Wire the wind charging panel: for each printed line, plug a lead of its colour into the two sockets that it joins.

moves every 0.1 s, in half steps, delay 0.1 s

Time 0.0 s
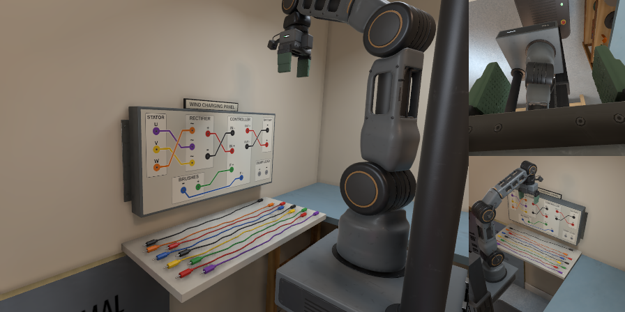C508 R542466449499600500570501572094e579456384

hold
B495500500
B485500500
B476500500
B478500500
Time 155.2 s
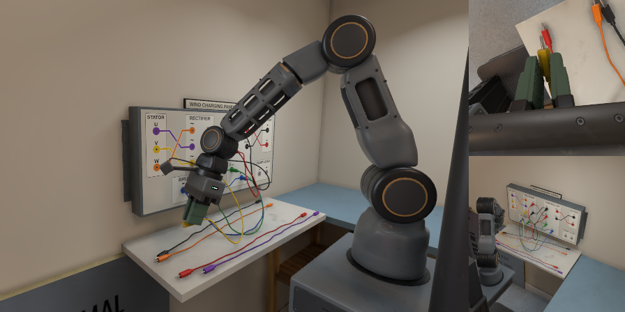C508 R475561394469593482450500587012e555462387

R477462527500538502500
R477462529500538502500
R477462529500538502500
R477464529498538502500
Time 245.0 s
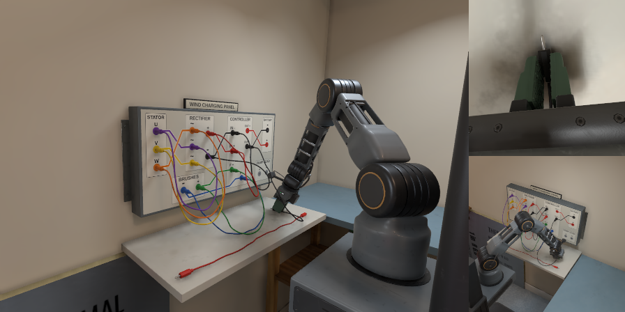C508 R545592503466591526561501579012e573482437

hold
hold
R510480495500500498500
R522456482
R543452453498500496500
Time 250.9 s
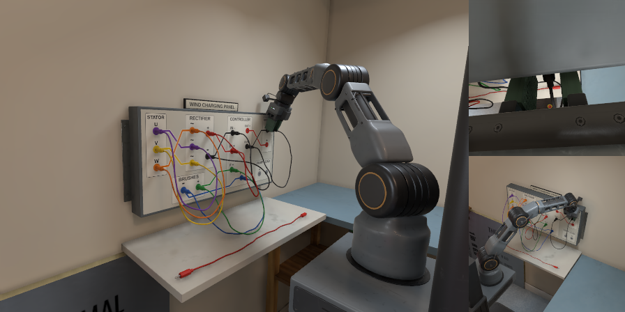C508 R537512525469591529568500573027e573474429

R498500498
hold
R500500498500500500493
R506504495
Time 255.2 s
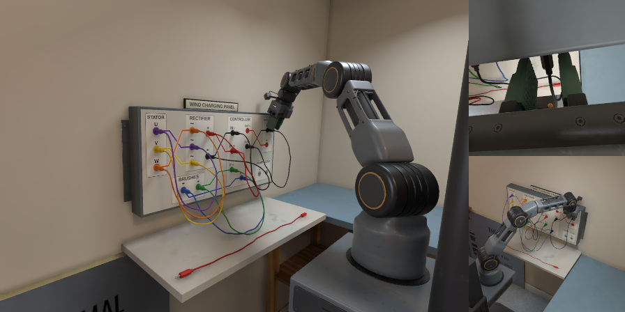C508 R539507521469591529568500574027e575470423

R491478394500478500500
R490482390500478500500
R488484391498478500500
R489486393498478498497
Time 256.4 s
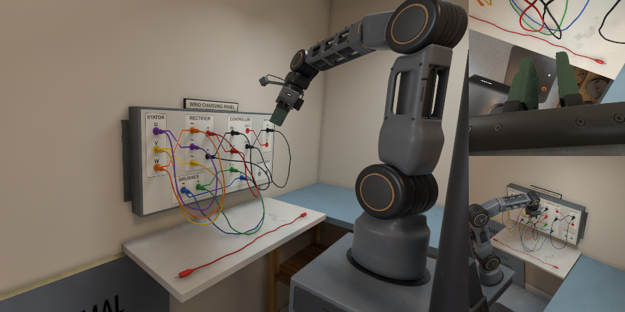C508 R530504456459590511525499597023e587456374

R461556414498474500500
R459562418498474500500
R458566424500474500500
R456570428500474500500
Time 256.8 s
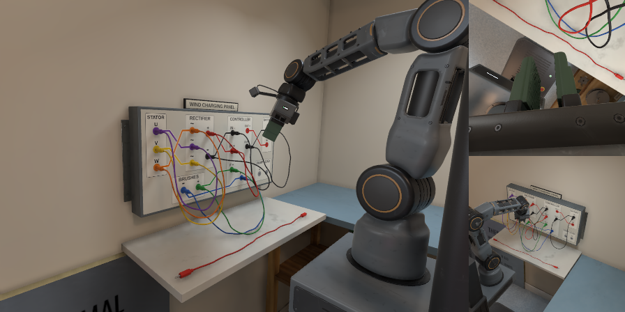C508 R523516437458591503506500600020e592457368

R455574432498474500500
R455576434498476500500
R455578434500476500500
R455578434500476500500
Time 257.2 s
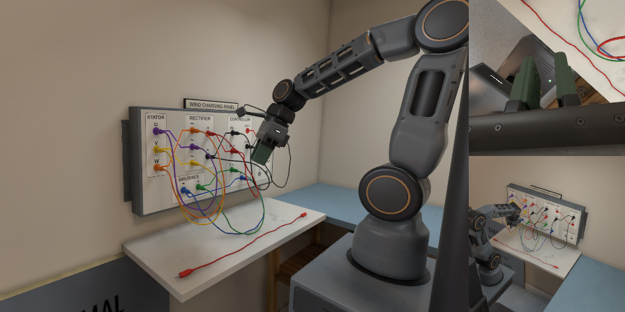C508 R514532422459591495487500599020e593457371

R455578434498476500500
R453576437498476500500
R453576437500476502500
R453576439500476502500
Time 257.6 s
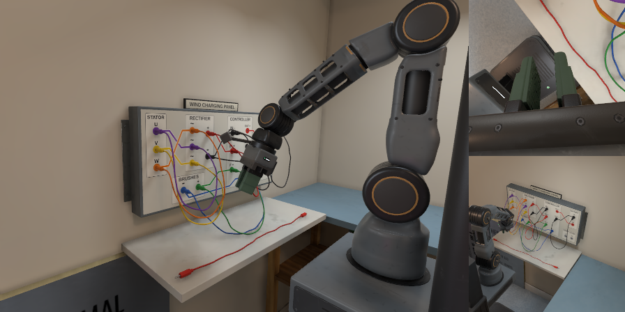C508 R505548408461591487470500596020e586456379

R453574441500476500500
R450574445500476500500
R449574451498474500500
R447572457498474500500
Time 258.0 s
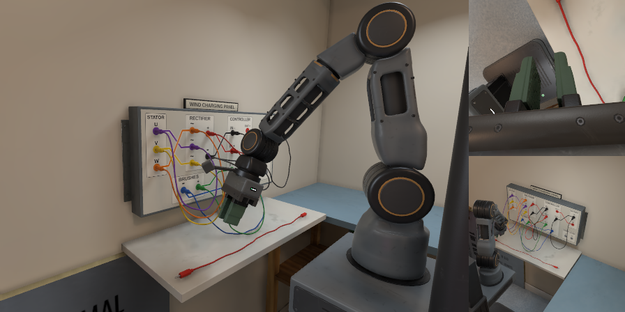C508 R495564395463591481454500589020e569458385

R441566476500476502500
R437560493500478502500
R437548515498480502500
R444534526498484502500
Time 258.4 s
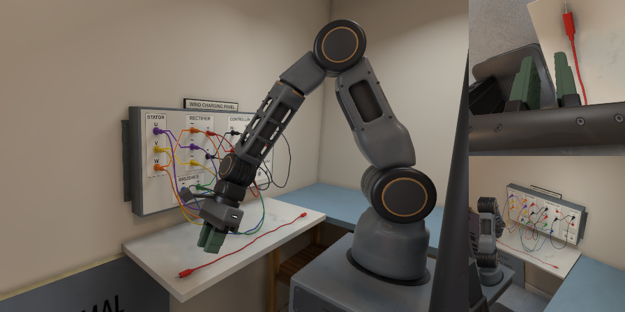C508 R484578389467591475439500579020e549465389

R466518522500490502500
hold
R498500500500500500500
hold
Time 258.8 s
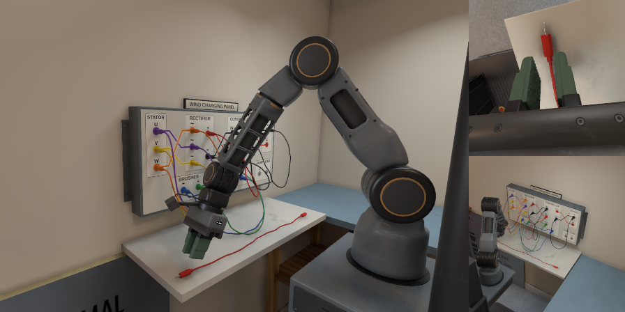C508 R476583393469591472433500574020e541470393

hold
R494516497500502500500
R487532493
R487538493500502500500
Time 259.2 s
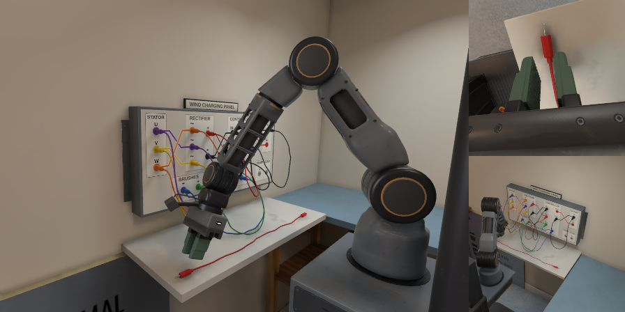C508 R476584393469591472433500574020e540471393

R491532495
R496526496500502500500
R498522498
R500514498
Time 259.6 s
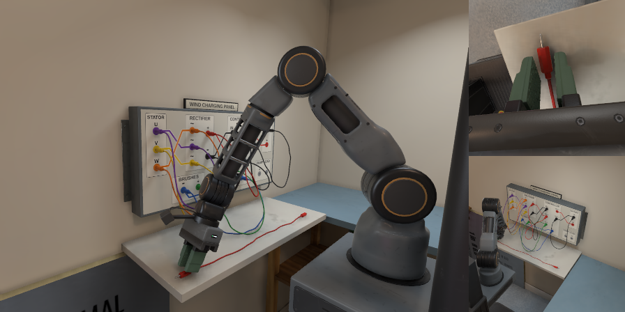C508 R473591391469591472434500575020e534475394

hold
R500506500500500500481
hold
hold
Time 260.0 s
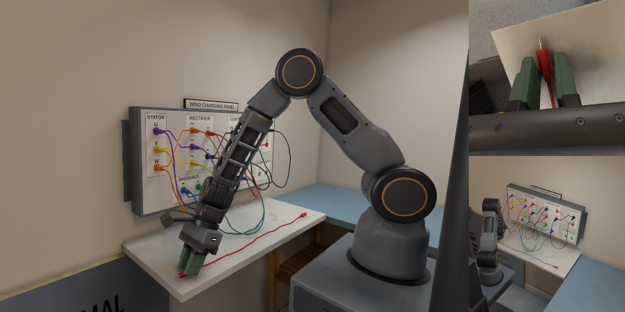C508 R473592391468591472434500575018e534476394

hold
hold
hold
hold
hold
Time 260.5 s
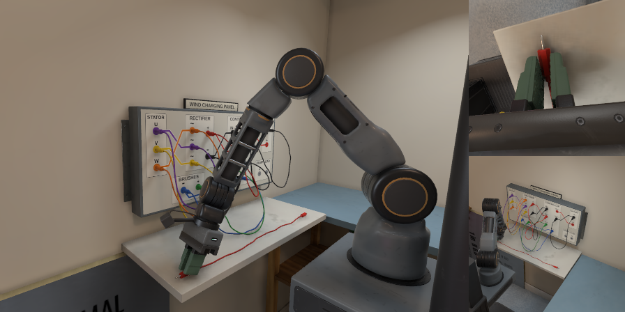C508 R474592391469591472434501575012e534476394

R504476502
R516450500502504500500
R543436485502512500500
R565438473502520498500
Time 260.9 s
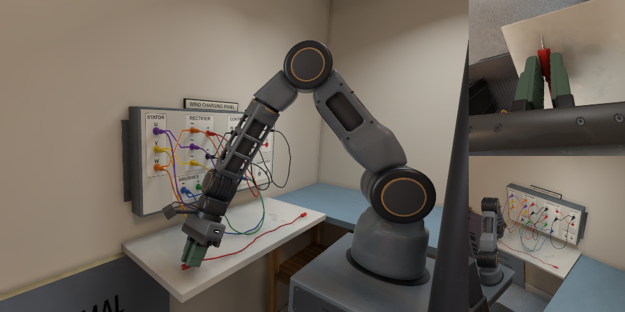C508 R476586391468591473436500577012e538472393

R570434493500526498500
R565426523500528500500
R559422544500530500500
R556422550500530500500
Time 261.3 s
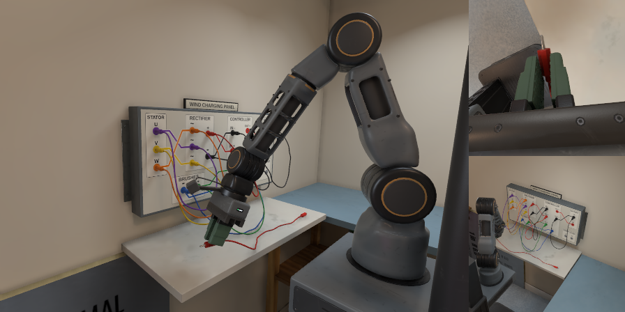C508 R492569393463591481454499589012e563459386

R552422557500528500500
R551422561500528500500
R549422563500528500500
R547424563500528498500
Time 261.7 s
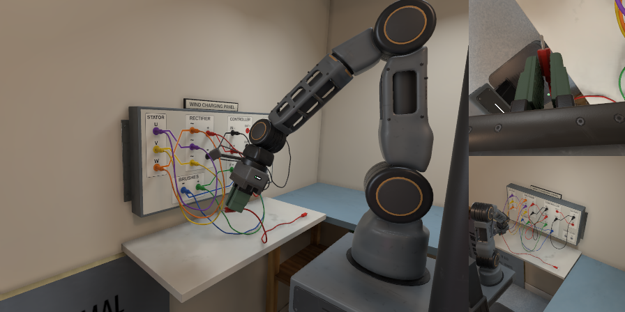C508 R501554404459590488471500596012e579456382

R547424563500528500500
R547424565500528500500
R547422565500528500500
R545424566500528500500
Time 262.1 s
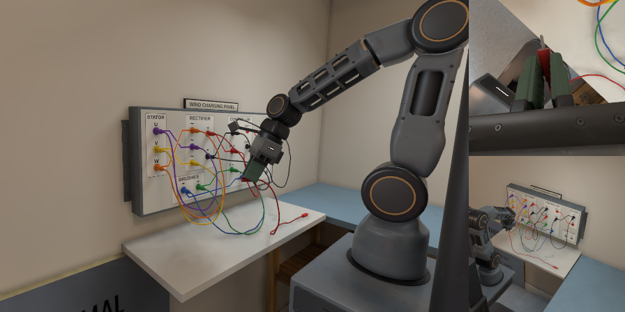C508 R511538417457590496491500600012e593457374

R545426568500528500500
R544428570500528500500
R540432574502530500500
R537436579502530500500
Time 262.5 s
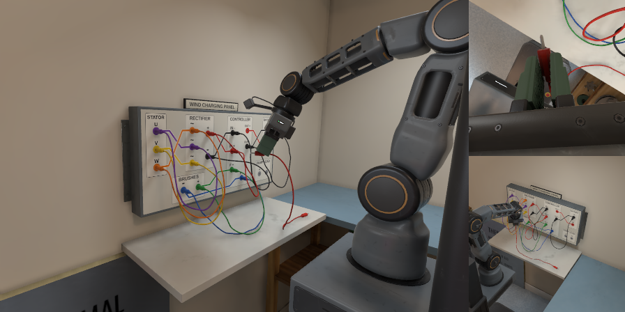C508 R520522431456590504511501599012e596458367

R533442583500530500500
R527452588500530500500
R520464590500530500500
R512474593500530498500
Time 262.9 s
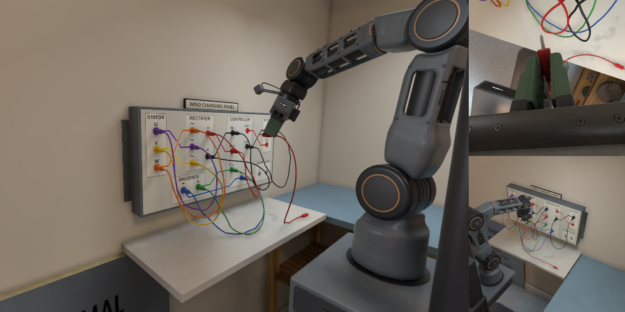C508 R526511449458590514532501595012e591457368

R502488594502528498500
R494500593502526500500
R487508590500524500500
R483516588500524498500
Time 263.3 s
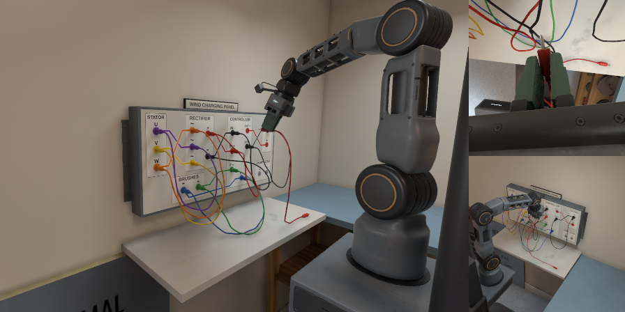C508 R526509468462590522550500586012e584456380

R481520587500524498500
R481520585500522500500
R484516578502520500500
R487514566502516500500
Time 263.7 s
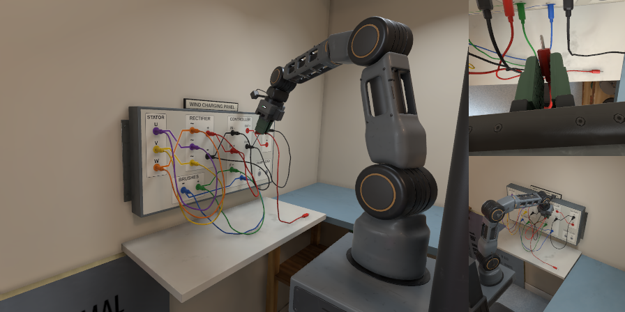C508 R522513486467591527564501577012e576458396

R492508539500510500500
R495504513500504500500
R500500500
hold
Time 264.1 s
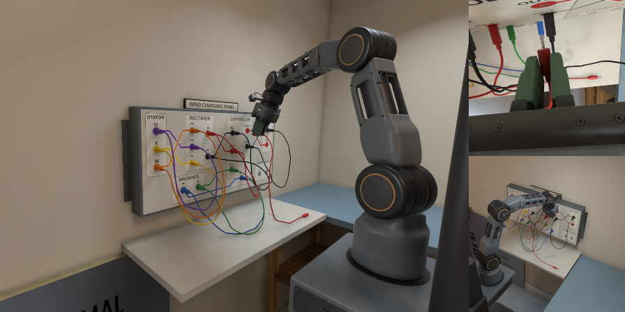C508 R520514493469591529569500572012e573460403

hold
hold
hold
hold
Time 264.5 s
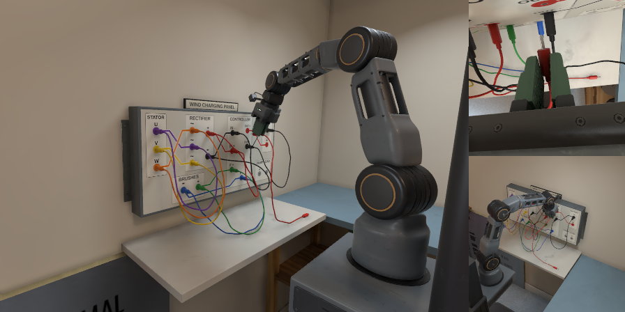C508 R520514493469591529569500573012e573460403

hold
hold
R497492510
R494484519
R494486523
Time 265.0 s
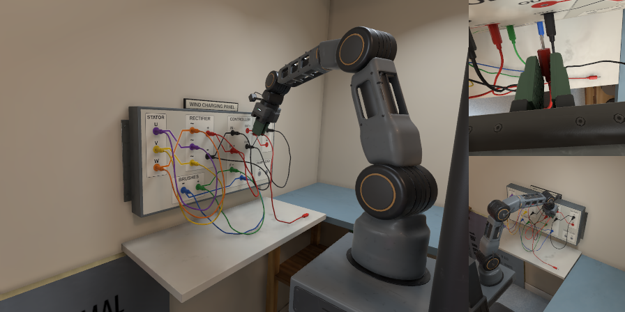C508 R520514494469591529569500573012e573460404

R494494519
R492498515
R489500511
R489500511
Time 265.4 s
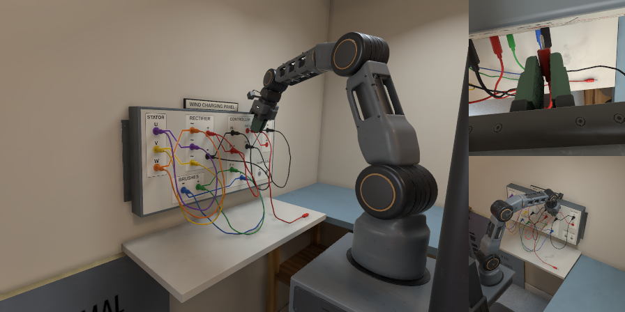C508 R519512498469591529569500573012e571462407

R487500511
R485500514
R484500518
R482500518
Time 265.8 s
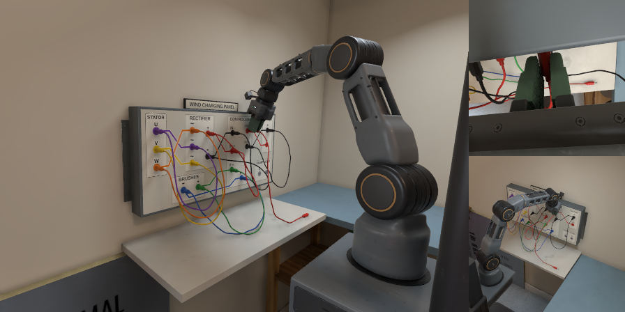C508 R516512500469591529569500573012e569464410

R482500518
R484500518
hold
hold
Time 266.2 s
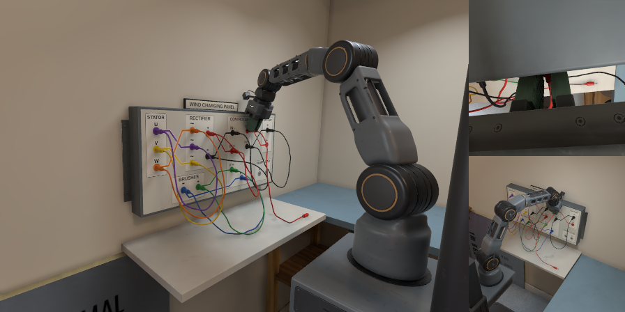C508 R515512501470592527569501573012e568465413

R497500506
R502500500
R504500498
hold
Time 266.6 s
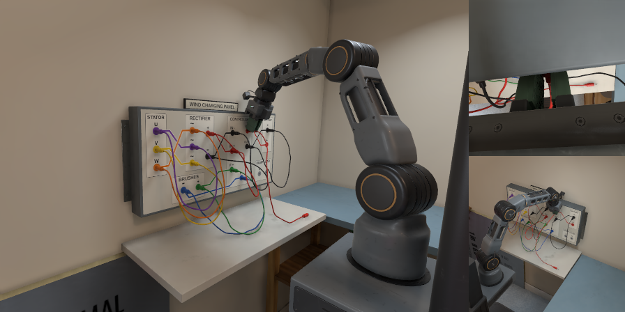C508 R515512501470591528569500573012e568464412

hold
R500500500500500500515
hold
hold
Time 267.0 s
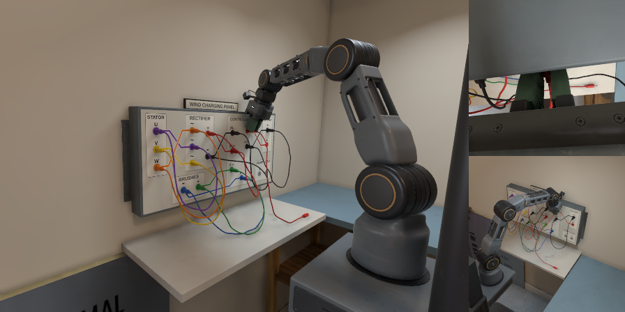C508 R515512501469590529569500573013e569464411

hold
R500500500
hold
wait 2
R511476491
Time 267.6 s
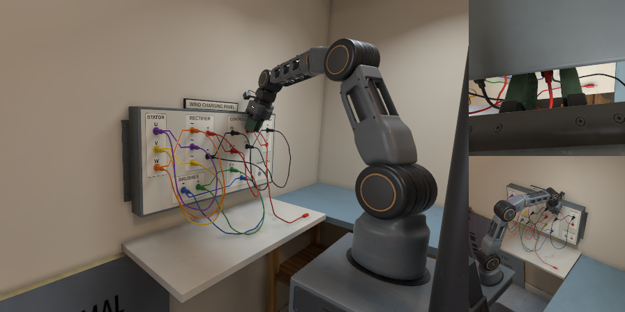C508 R515512501469591529569500573027e569464411

R524456481500506500497
R545462467500518500500
R562484459500530500500
R568504461500536500500
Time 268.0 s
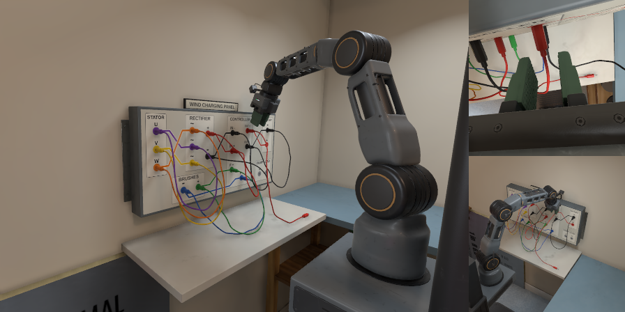C508 R522505497472590532575500566027e572461406

R567520465500536500500
R559538472500536498497
R556548476500538498500
R554558478500538500500
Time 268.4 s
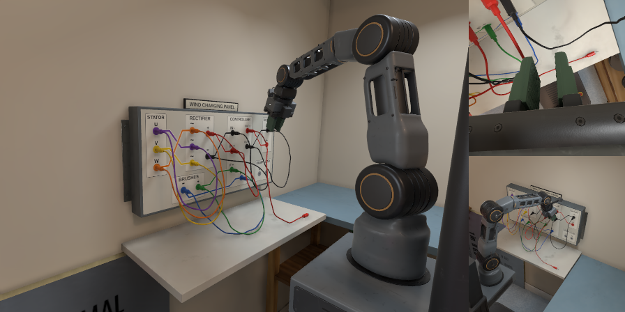C508 R535511490481590538590500544021e578457394

R552564480500538500500
R550570483498538500500
R548574483498538500500
R549578485498536498500
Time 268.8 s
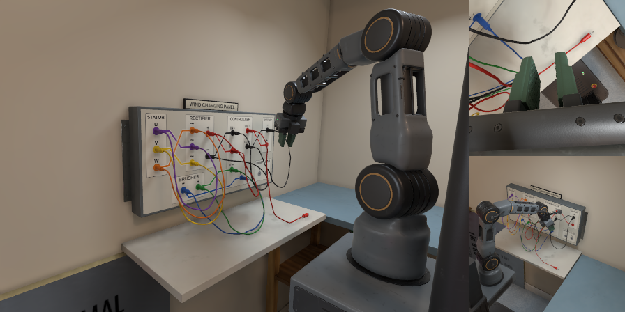C508 R547525486493591541599501516021e580457389

R547578485500536498500
R547580485500538500500
R547580485498538500500
R547580485498538500500
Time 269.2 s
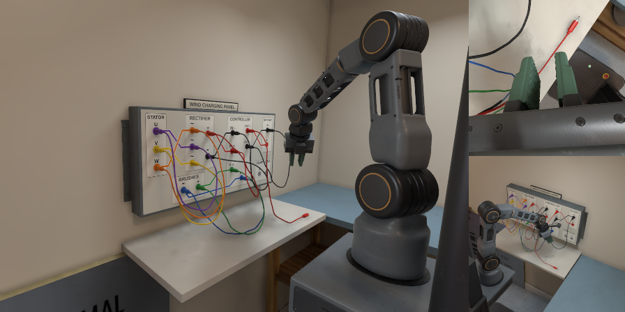C508 R557542482504591541599500489021e580457391

R543580487500538500500
R541580488500538500500
R541580490500538500500
R538578494500538500500
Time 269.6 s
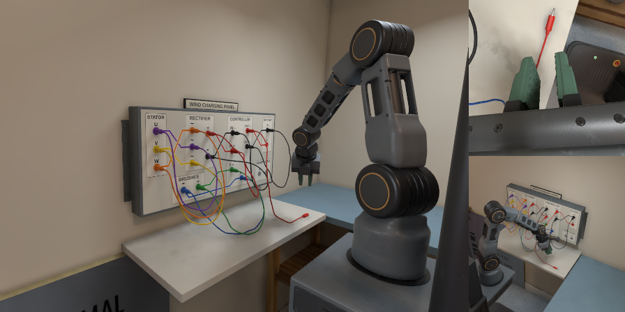C508 R566560480516591537592500462021e578458398

R530578499500538500500
R517576512502536500500
R503570526502534500500
R484554538502530500500
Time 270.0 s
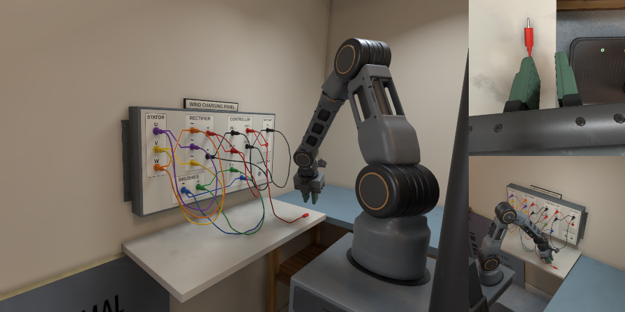C508 R572576481525591532579500439021e575463412

R472538543502522498500
R479520528502512500500
R491506511502504500500
R500498500
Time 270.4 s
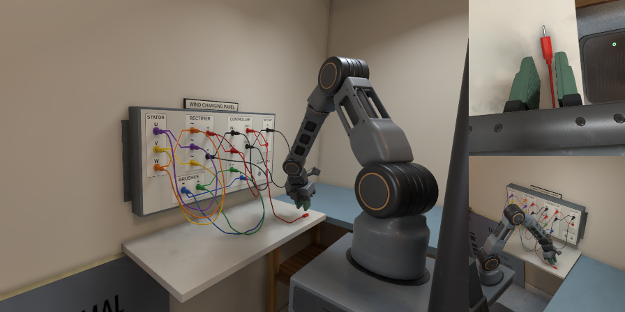C508 R568583488530591529570500428021e570471424

hold
R500504500
R507524505500502500500
R509544511500504500500
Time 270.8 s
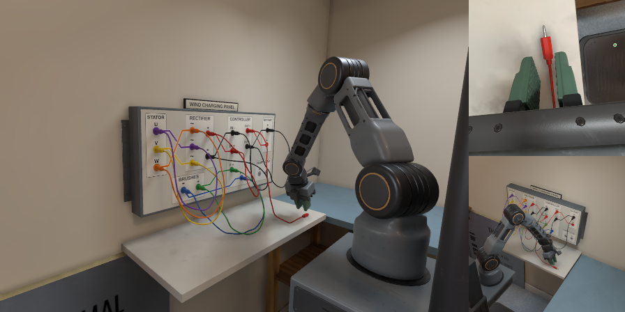C508 R568584488530591530570500428021e570471424

R509548511
R504538504
R502520500
hold
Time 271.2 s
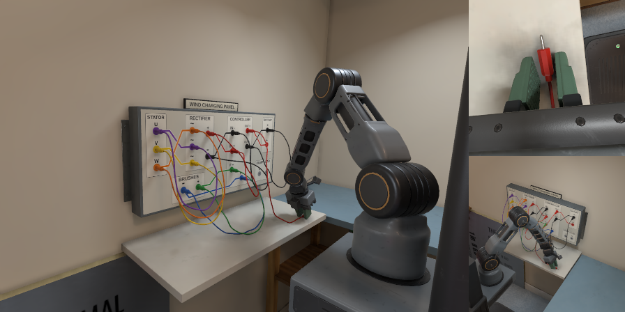C508 R569593489531590529568500427021e569476430

R500506500500500500480
hold
hold
R500506500498500500500
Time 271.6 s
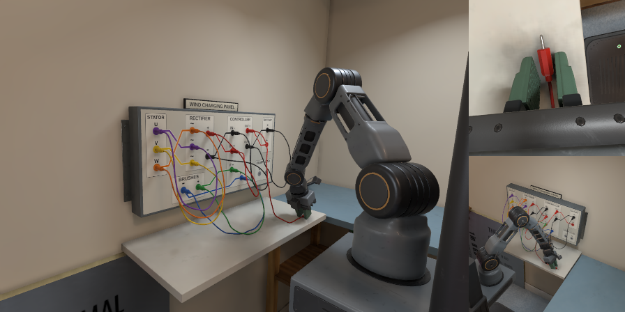C508 R569593489531590529568500427021e569476430

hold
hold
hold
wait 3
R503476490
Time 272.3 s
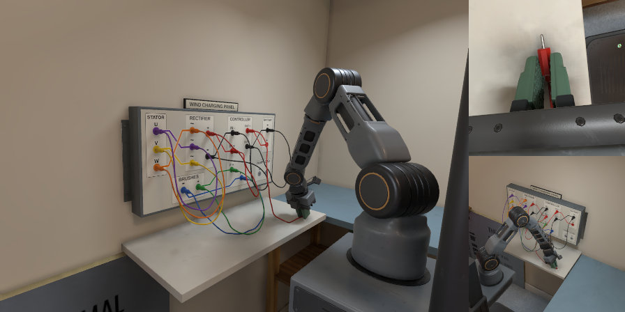C508 R569593489531591529568501427012e569476430

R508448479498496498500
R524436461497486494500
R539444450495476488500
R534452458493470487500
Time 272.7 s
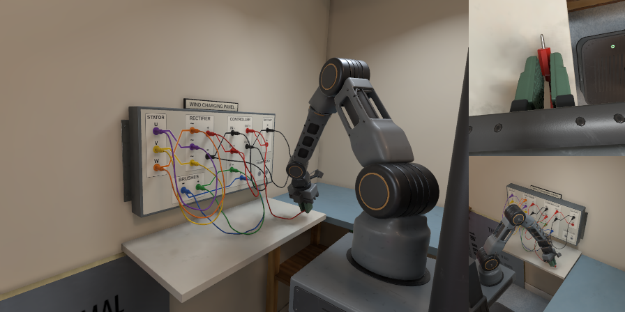C508 R572584485531590530572498430012e571470423

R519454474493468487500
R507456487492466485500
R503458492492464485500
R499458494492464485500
